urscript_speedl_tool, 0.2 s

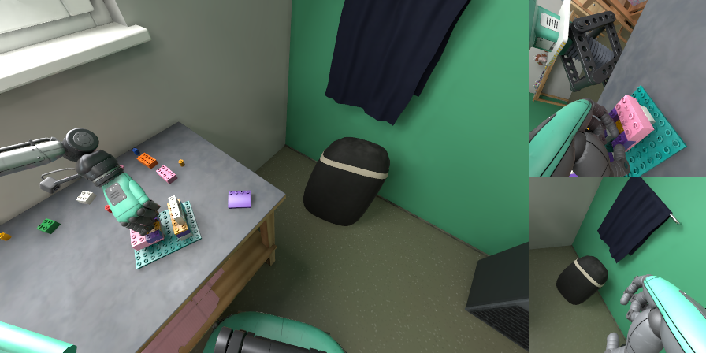R 351 152 136, 0 100 1, 21 -1 98, 28, tips 16 17 107, 16 76 108, 7 43 74, -10 40 66, -22 40 59. L -305 463 232, 23 96 15, -48 -2 88, 4, tips 17 -33 107, 18 -59 108, 6 -45 63, -10 -43 57, -22 -41 52. Base. Head 12 40. Camera 508, -4 79 61, 100 5 0

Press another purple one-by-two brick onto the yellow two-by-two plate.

speedl(in_tool([0.000, 0.000, 0.000, 0.00, 0.00, 0.00]), a=5) # right
rq_move(181) # right
set_thumb([0.000, 0.000, 0.000]) # right
set_index([0.000, 0.000, 0.000]) # right
set_middle([0.000, 0.000, 0.000]) # right
set_ring([0.000, 0.000, 0.000]) # right
set_little([0.000, 0.000, 0.000]) # right
speedl(in_tool([0.007, -0.004, 0.014, 0.00, 0.00, 0.00]), a=5) # left
rq_move(255) # left
set_thumb([0.000, 0.000, 0.000]) # left
set_index([0.000, 0.000, 0.000]) # left
set_middle([0.000, 0.000, 0.000]) # left
set_ring([0.000, 0.000, 0.000]) # left
set_little([0.000, 0.000, 0.000]) # left
set_base([0.000, 0.000, 0.00])
set_head([0.00, 0.00])
